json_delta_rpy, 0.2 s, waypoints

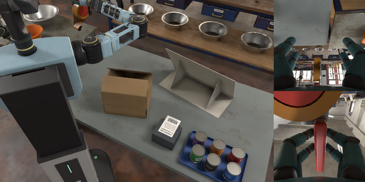R 665 -258 1237, 87 50 0, -50 87 1, 15, tips 19 -14 130, 19 17 131, -19 17 130, -19 -15 131. L 458 48 1085, 35 -45 -82, 80 60 1, 95, tips 18 56 131, 19 -56 131, -19 -56 131, -19 56 131. Base. Camera -734 -161 1839, 65 -22 -73, -33 -94 -1

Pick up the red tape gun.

{"right": {"position": {"x": 10.9, "y": 11.4, "z": 29.5}, "rotation": {"roll": 2.9, "pitch": 1.8, "yaw": 6.7}, "grip": 0.00, "thumb": {"thumb_x": -0.2, "thumb_y": 21.7, "thumb_z": -11.5}, "index": {"index_x": 0.0, "index_y": -35.4, "index_z": -21.0}, "middle": {"middle_x": 0.0, "middle_y": -34.5, "middle_z": -19.9}, "ring": {"ring_x": 0.0, "ring_y": 33.7, "ring_z": -20.9}}, "left": {"position": {"x": -0.5, "y": 0.5, "z": 0.3}, "grip": 0.86, "thumb": {"thumb_x": 0.5, "thumb_y": 0.4, "thumb_z": -0.1}, "index": {"index_x": 0.0, "index_y": -0.4, "index_z": 0.3}, "middle": {"middle_x": 0.0, "middle_y": -0.4, "middle_z": -0.4}, "ring": {"ring_x": 0.0, "ring_y": 0.4, "ring_z": -0.4}}, "base": {"forward": 0.0, "left": 0.1, "turn_left": 0.0}}
